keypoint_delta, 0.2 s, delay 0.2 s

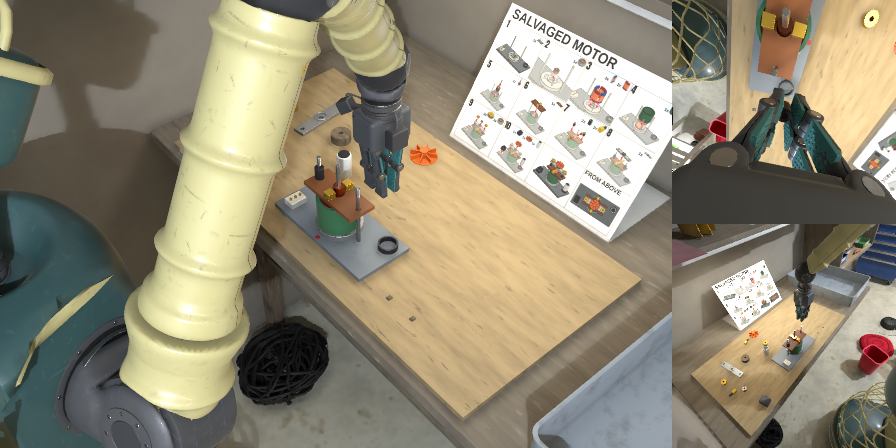R 50 881 1005, 1 100 -1, 82 -1 58, 12. Base. Camera 1068, -2 70 71, 100 3 0

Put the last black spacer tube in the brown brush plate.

R442490538509499507489499495 B500500500
